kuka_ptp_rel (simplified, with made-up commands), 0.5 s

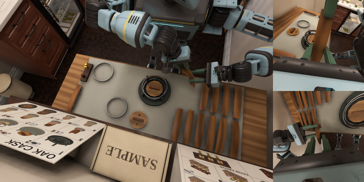R joints 152 8 -98 92 -48 60 73, 416 125 301, -4 47 -88, 7 -88 -47, 24. L joints 123 77 -91 125 -40 47 -56, 411 179 219, 7 -88 -47, -100 -8 0, 37. Torso joints 388. Base. Camera 790 72 929, -31 -19 -93, -27 96 -11

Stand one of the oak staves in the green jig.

R: PTP_REL {A1 -0.41, A2 -0.56, A3 -0.36, A4 0.06, A5 -0.44, A6 -0.68, A7 0.24}
R: GRIP(0.0)
L: GRIP(27.2)
